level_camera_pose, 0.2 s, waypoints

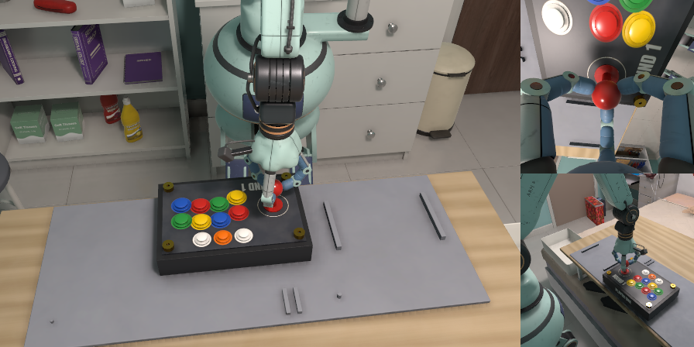R 30 703 671, -1 100 -1, 23 1 97, 29, tips 0 -24 132, 20 10 132, -19 11 132. Base. Camera 1583, 0 70 71, 100 -1 0
R508676418499600499523501597029t500500500i500500500m500500500 B500500500

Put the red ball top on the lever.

R508677418500600499531500595014t500505497i493495496m506497497
